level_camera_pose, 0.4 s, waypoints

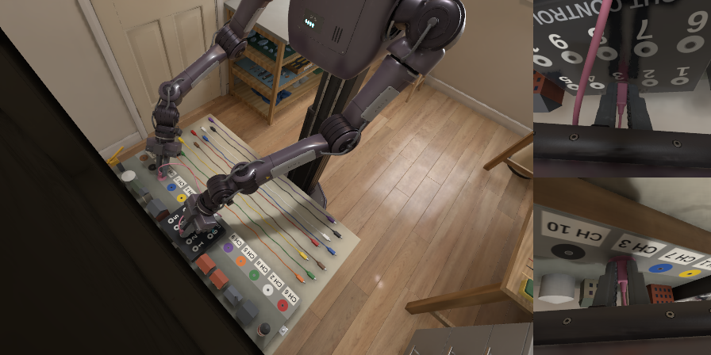R -307 802 519, -14 77 -62, 98 0 -21, 11. L -180 774 287, -55 78 -31, 48 0 -88, 11. Base. Camera 1661, 8 84 54, 99 -10 0
R423701380486577438598500479011 L455694322445578469548500412011 B500500500

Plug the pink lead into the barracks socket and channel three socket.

R423700380486577438598500479022 L455694322445578470548500412026
